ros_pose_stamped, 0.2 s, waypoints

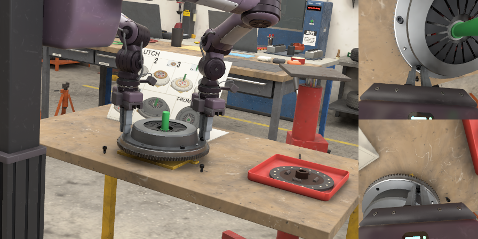R 475 -201 873, 0 0 -100, -40 -92 0, 11. L 344 2 871, 0 0 -100, -39 -92 0, 12. Base. Camera -868 -918 1296, 83 50 -24, 53 -84 9
right_pose: {position: {x: 0.4752, y: -0.2012, z: 0.8727}, orientation: {x: -0.979, y: 0.202, z: 0.000, w: 0.002}}
right_gripper: {position: 0.0106}
left_pose: {position: {x: 0.3444, y: 0.0021, z: 0.8714}, orientation: {x: 0.980, y: -0.201, z: -0.001, w: 0.001}}
left_gripper: {position: 0.0116}
base: {forward: 0.0000, left: 0.0000, turn_left: 0.000}

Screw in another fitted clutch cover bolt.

right_pose: {position: {x: 0.4731, y: -0.2029, z: 0.8718}, orientation: {x: -0.921, y: 0.389, z: 0.001, w: 0.002}}
right_gripper: {position: 0.0000}
left_pose: {position: {x: 0.3454, y: 0.0038, z: 0.8709}, orientation: {x: 0.920, y: -0.392, z: -0.002, w: 0.000}}
left_gripper: {position: 0.0000}
